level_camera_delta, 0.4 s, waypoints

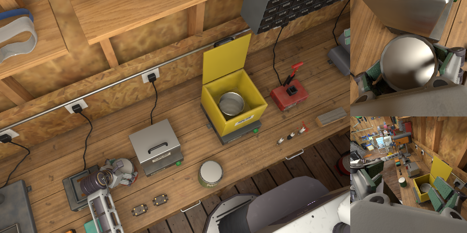R 512 692 519, -91 35 -22, -5 44 90, 112. L -266 1219 275, 25 88 40, 86 -1 -51, 106. Camera 1308, -3 92 40, 100 3 0

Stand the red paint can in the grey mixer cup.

R500500501 L500492500500500500486
